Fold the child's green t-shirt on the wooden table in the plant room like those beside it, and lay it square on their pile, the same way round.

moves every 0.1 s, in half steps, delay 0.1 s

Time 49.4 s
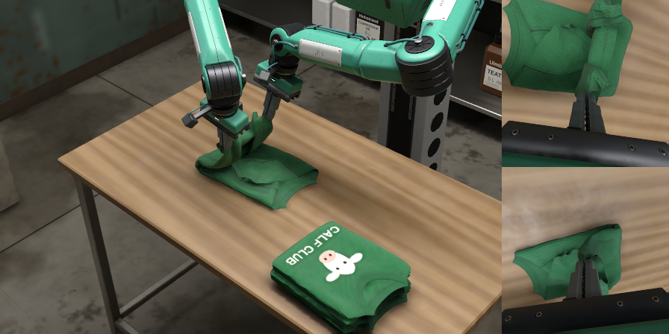C537 R472760615497596526427480565002e460677688 L496760644473596501427480566003e575689578

L505498497
hold
hold
hold
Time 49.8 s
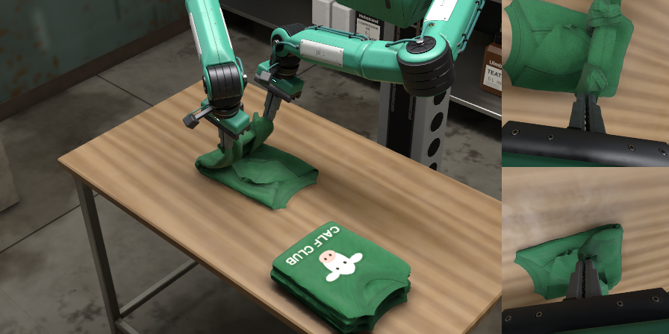C537 R473760614496596527427479565002e461677688 L497760643473596501427479565003e576689578

hold
hold
hold
hold
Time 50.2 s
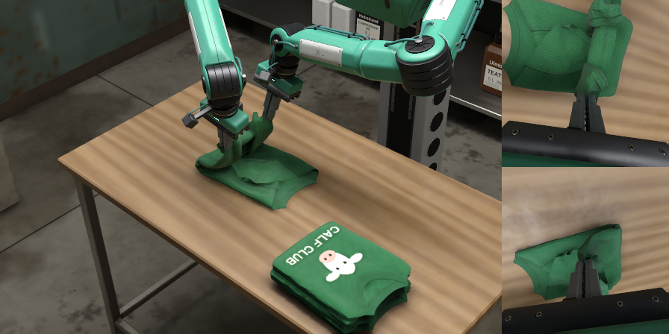C537 R472760615496596527427479565002e461677688 L496760643473596501427479565003e576689578

hold
R501496502e503506496 L501496502e500504500
Re502510499 Le500508500
Re500514500 Le501512497
Re500516500 Le501514497
